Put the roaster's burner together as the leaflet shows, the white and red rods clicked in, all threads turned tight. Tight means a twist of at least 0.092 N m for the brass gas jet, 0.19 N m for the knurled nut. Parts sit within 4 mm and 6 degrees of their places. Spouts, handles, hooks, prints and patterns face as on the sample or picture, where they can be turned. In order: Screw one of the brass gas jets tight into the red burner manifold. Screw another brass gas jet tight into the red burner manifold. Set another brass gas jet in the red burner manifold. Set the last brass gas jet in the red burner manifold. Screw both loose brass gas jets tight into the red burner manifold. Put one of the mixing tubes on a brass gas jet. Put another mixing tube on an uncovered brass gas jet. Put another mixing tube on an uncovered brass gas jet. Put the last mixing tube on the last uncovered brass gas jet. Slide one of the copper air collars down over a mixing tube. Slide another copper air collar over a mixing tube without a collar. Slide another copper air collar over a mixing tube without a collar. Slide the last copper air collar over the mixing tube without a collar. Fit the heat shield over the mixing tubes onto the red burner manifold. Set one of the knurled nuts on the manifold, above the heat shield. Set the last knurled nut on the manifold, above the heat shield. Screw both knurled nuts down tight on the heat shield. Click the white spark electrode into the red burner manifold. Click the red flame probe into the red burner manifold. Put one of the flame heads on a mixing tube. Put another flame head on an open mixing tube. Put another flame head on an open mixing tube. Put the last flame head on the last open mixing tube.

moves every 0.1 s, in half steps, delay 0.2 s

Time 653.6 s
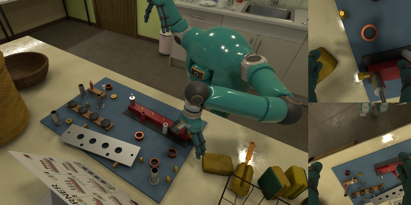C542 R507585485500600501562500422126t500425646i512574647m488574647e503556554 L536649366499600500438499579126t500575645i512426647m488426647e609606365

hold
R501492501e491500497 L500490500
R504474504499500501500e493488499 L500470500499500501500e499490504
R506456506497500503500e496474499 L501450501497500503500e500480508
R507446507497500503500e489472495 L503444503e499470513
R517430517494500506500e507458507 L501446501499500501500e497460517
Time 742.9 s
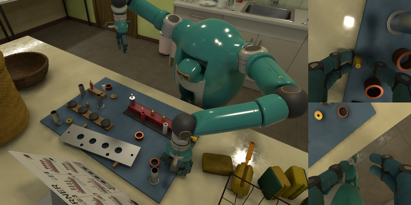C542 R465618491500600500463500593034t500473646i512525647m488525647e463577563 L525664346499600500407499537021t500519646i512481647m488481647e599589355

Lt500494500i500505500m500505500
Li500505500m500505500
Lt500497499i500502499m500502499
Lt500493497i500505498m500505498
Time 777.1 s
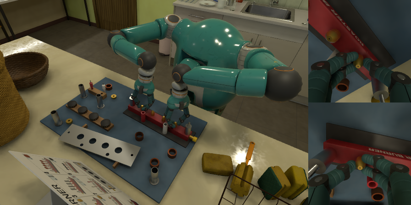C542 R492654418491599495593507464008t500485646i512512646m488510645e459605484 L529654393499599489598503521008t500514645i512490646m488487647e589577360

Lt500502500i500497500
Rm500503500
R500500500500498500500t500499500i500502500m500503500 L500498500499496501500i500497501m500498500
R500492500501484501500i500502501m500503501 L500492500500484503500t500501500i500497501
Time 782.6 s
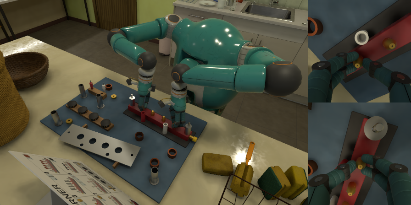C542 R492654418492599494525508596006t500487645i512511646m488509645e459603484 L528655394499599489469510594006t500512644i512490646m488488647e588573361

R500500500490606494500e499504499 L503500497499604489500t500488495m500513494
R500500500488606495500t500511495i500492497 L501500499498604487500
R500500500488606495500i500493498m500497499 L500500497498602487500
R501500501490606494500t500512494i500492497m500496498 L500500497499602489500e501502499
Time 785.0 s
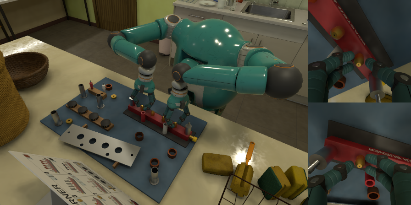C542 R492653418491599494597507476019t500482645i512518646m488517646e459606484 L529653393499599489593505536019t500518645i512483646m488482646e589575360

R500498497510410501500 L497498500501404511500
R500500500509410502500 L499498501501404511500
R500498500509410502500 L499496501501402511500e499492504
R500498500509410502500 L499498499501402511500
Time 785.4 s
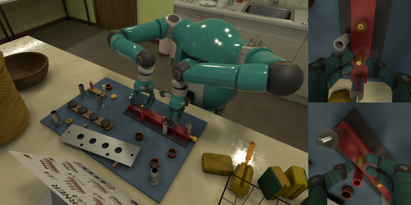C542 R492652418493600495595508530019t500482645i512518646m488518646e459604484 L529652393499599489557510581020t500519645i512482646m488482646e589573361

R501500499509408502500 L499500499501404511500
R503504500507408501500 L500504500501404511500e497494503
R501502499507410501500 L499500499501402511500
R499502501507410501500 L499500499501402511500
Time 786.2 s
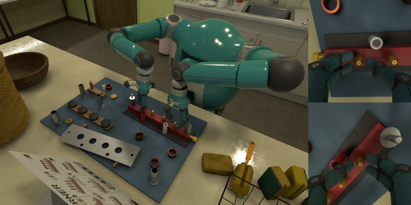C542 R493652418496600497482502598019t500482645i512518646m488518646e459602484 L528652393499599489418505557020t500519645i512482646m488482646e589570362

R500506500501486501500 L500512500500440506500
L500512500500466503500
hold
hold
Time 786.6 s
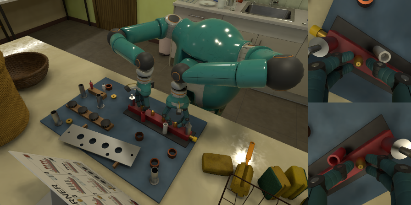C542 R493654418496600497461501592019t500482645i512518646m488518646e459603484 L528654393499599489400500507020t500519645i512482646m488482646e588569363

L500500500499500501500
hold
hold
Rt500504500i500496500m500496500 Lt500496500i500504500m500504500
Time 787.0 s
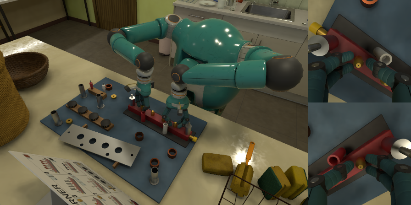C542 R493654418496600497461501592019t500482645i512518646m488518646e459603484 L528655393499599489400499504020t500519645i512482646m488482646e588570363

L500498500
Ri500496500m500496500 Lt500496500i500504500m500504500
Rt500504500i500495500m500496500 Lt500496500i500505500m500504500
Rt500499500m500496500 Lt500496500m500504500
Rt500504499i500497499m500497499 Lt500499500i500499500m500500501
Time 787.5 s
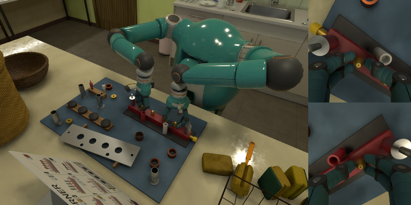C542 R493654418496600497461501592012t500485645i512515646m488514646e459603484 L528654393499599489400499504013t500516645i512486646m488485646e588570363

Rt500515493i500489495m500490495 Lt500489495i500508497m500509497
Rt500525487i500482491m500483492 Lt500478488i500516492m500517492
R500500500499520499500t500525486i500482491m500484492 L500500500500520497500t500474485i500520490m500521489
R499500501496556499500i500482491m500484492 L501500501501558493500t500477487i500516492m500519490
R499500501496582499500t500518491i500486494m500488495 L501498501501584490500t500476487i500515493m500519491
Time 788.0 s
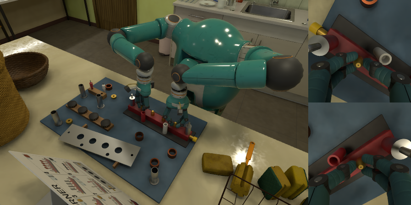C542 R493654418496600497461501592006t500488644i512511646m488510645e459603483 L528655393499599489400499504006t500513645i512490645m488488646e588570363

R499500501496592499500 L501498501499590489500e501502499
R499500501494592498500t500521489i500484493m500486494 L501498501498592490500m500520491
R499500501494592498500t500524486i500482491m500484492 L501498501498592490500
R499500501494592498500t500525485i500481491m500483492 L503498500499592489500
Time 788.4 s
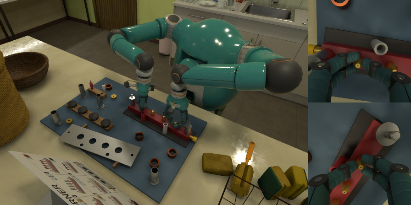C542 R492654418496600497514504599005t500488644i512511645m488510645e459604483 L528655393499599489416505555005t500512644i512492645m488489646e588571362

R499498501496592499500i500482491 L503498500499592489500e501500499
R501498501497592497500 L501498499499592489500t500478488i500515493m500518491
R503500500494592498500 L500498497498594490500i500517492m500515492
R503500500494570498500i500490495m500480490 L500498497500574494500t500479489m500513493
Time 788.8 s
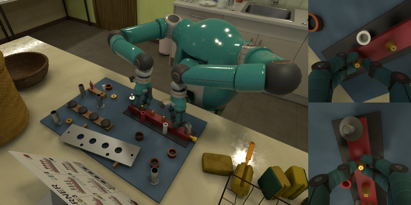C542 R492654418496600497574505568004t500488644i512509645m488510645e459605484 L528655394500599489471510595004t500512644i512490645m488491646e588572362

R504500498497534497500t500524486i500492497m500479490 L497498497500536497500i500520491m500511494
Ri500494497m500477489 Lm500508496
hold
hold
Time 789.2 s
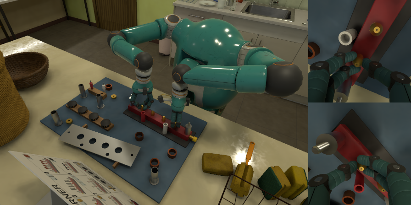C542 R491654418496600497597505524002t500489644i512504643m488513646e458606484 L529655394499599489521511597003t500511644i512488646m488495644e589574361

Rt500513494i500497499m500488495 Lt500490496i500511496m500504498
Rt500500501i500500501m500499500 Lt500501500i500501500m500500499
Rt500499500i500502500m500501500 Lt500502500i500499500m500499500
Rt500498500i500504500m500502500 Lt500502500i500498500m500497500
Rt500497499i500506500m500503500 Lt500503500i500497500m500496500
Rt500495500i500512502m500506500 Lt500506500i500494499m500488500
Rt500493500i500517504m500506500 Lt500508501i500494500m500485502
Rt500495501i500519505m500504501 Lt500505501i500496500m500485501
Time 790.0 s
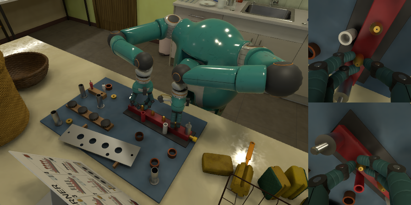C542 R491654419496600497597505524007t500485644i512504642m488515646e458606484 L529655394500599489521511597009t500515644i512484647m488493645e589574361

Ri500513503m500501500 Lm500493501
Ri500503501 Lm500499500
R500498500i500498500 L500498500
R500492500 L500492500
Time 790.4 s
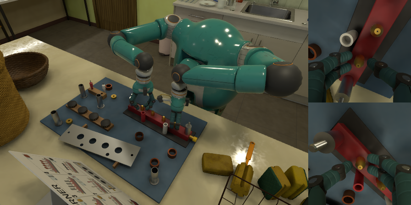C542 R492654418496600497597504524025t500479645i512522647m488521647e459606484 L528655393499599489521511597026t500521645i512480646m488477646e588574361

R500486500 L500486500
R500480500 L500480500e503486505
R496464507500496500500 L497466495e510476506
R490442523500490500500e490450520 L493444483503500500500
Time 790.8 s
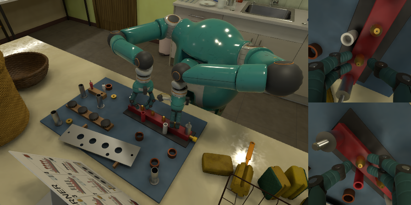C542 R492653418496600497597504524024t500479645i512521647m488520646e459605484 L528653393499599489521511597025t500522645i512479646m488479646e589573361

R485426538503482500500e485434535 L485446460
R480416549503472500500e483426549 L472468427504500498500
R475418561503468497500e481430563 L462488405506500500500
R470428573503468497500e482436578 L460498398506498500500
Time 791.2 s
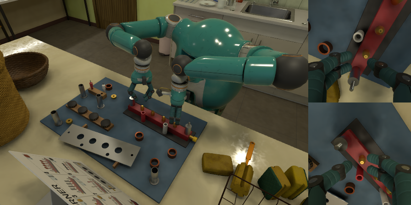C542 R490641423496600497595505532024t500479645i512521647m488520646e457596488 L527643389499599490521510597025t500522645i512479646m488479646e592568362

R467444583503466500500e484448587 L460498398504498498500
R466464593503466500500e483474597 L460500400503500500500
R463484598503468497500e485496604 L460502400504500501500
R459496600503468497500 L460500400504500501500
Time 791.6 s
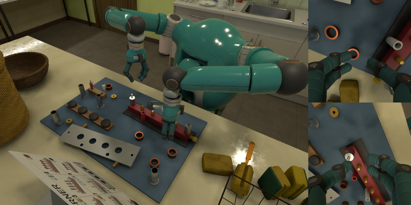C542 R484626438497600497584504554024t500479645i512521647m488520646e453582505 L518641367500600495520505598025t500522645i512479646m488479646e592572361

R459500600503466497500 L463498409503500500500
R461500601503466497500 L470500422503500500500
R461500601503466497500 L475500441
R462500600503468497500 L485500460
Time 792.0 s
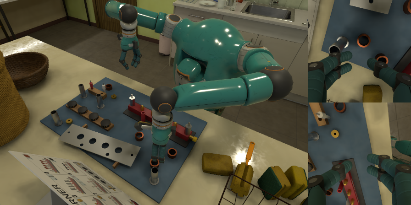C542 R476624460499600497568503574024t500479645i512521647m488520646e451582529 L510642346500600499520501598025t500522645i512479646m488479646e583578361

R466500590501470499500 L490498478
R471500578501474499500
R477500559503480500500 L500502497500500500500
R484500539503486500500
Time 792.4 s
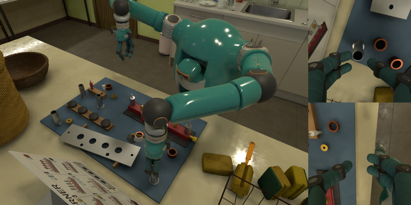C542 R468624480501600498550501586024t500479645i512521647m488520646e457581554 L506641337500600500520500598025t500522645i512479646m488479646e576581363

R491500522500492500500
hold
R499500501 L500498500
hold
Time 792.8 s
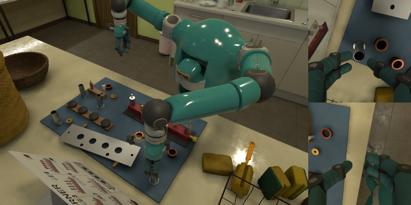C542 R464624491501600499538500593024t500479645i512521647m488520646e464579565 L506642337500600500521500598025t500522645i512479646m488479646e576581363

hold
L500510500t500505500i500496500m500496500
L501522501
L503536500
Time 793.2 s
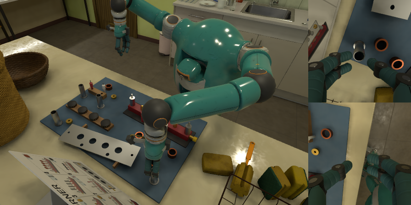C542 R464624492501600499538500593024t500479645i512521647m488520646e464579565 L506642337500600500521500598025t500522645i512479646m488479646e576581363

L501540499501498501500t500501500i500498500
L500534500
L501522501
L499510501
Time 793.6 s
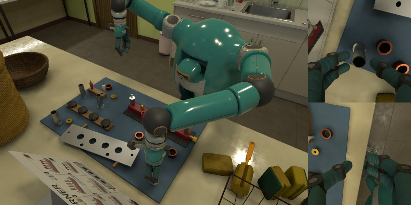C542 R464624492501600499538500593024t500479645i512521647m488520646e464579565 L506649336500600500520500598034t500526645i512475646m488475646e577584362

hold
L500500500
hold
Lt500496500i500504500m500503500
Lt500488500i500512500m500511500
hold
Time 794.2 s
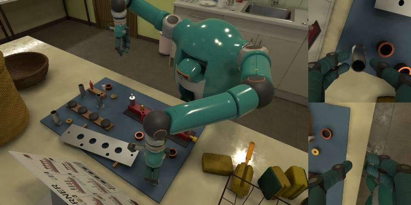C542 R464624492501600499538500593024t500479645i512521647m488520646e464579565 L506651337499600500520500598034t500526645i512475646m488475646e577586362

Lt500490500i500511500m500511500
Lt500499499i500501499m500499500
Lt500494497i500504498m500503498
Lt500489495i500507497m500507497
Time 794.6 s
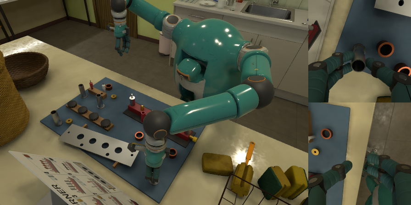C542 R464624492501600499538500593024t500479645i512521647m488520646e464579565 L506651337499600500520500598017t500518647i512484648m488483647e577586362

Lt500486494i500510496m500510496
L500498500t500487495m500509497
L500490500m500510497
L501478501
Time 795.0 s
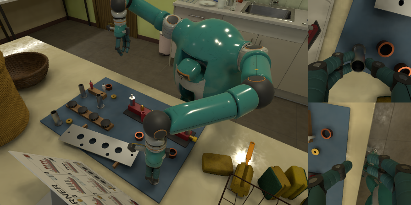C542 R464624492501600499538500593024t500479645i512521647m488520646e464579565 L506651337499600500520500598016t500516645i512484646m488483646e577586362

L503464511
L507452522
L514442542
L523440558e540452500
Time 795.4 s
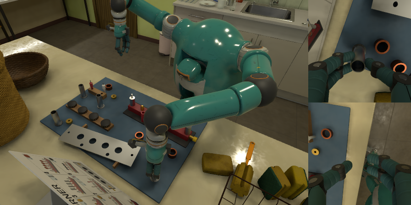C542 R464624492501600499538500593024t500479645i512521647m488520646e464579565 L507646338499600500520500598016t500516645i512484646m488483646e578584362

L530450572
L533462583
L534480589
L535490590
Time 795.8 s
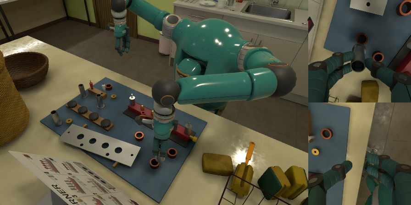C542 R464623492501600499538500593024t500479645i512521647m488520646e464579565 L512634352499600500520500598016t500516645i512484646m488483646e586575361

L535498590
L535498590e523478504
L534498589
L532498585
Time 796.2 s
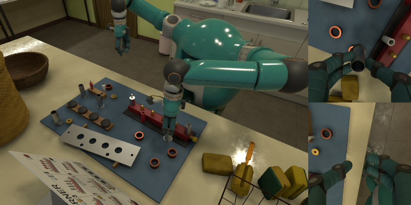C542 R464624492501600499538500593024t500479645i512521647m488520646e464579565 L520633372499600500520500598016t500516645i512484646m488483646e594570361

L528498571
L523500555
L514500539
L507498525
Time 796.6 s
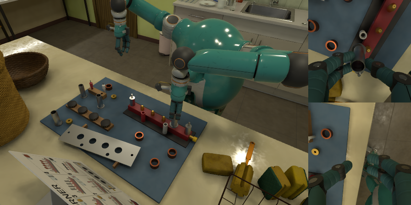C542 R464624492501600499538500593024t500479645i512521647m488520646e464579565 L527633389499600500520500598016t500516645i512484646m488483646e597567362

L505498512
hold
hold
hold
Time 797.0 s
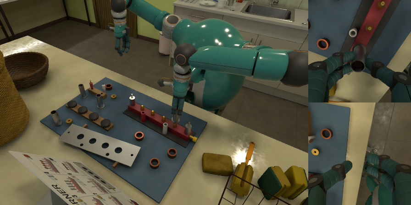C542 R464624492501600499538500593024t500479645i512521647m488520646e464579565 L528633393499600500520500598016t500516645i512484646m488483646e596566362

L500506500499500499500
L499512501
L499514501496500499500
L500512503
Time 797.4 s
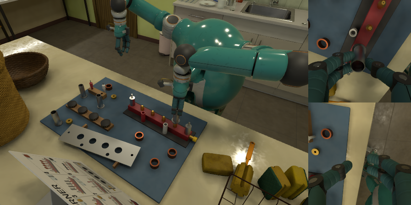C542 R464624492501600499538500593024t500479645i512521647m488520646e464579565 L528634393500600500520500598016t500516645i512484646m488483646e596566362

L500510503
L500508500
L500506500
L500506500
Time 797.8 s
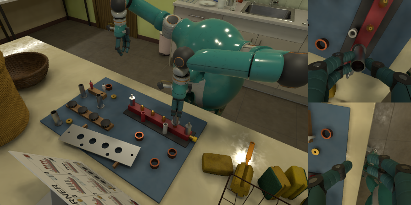C542 R464624492501600499538500593024t500479645i512521647m488520646e464579565 L528636394500600498520502598016t500516645i512484646m488483646e595567362

L500510500
L500514500m500511496
L500516500e497500500
L500518500
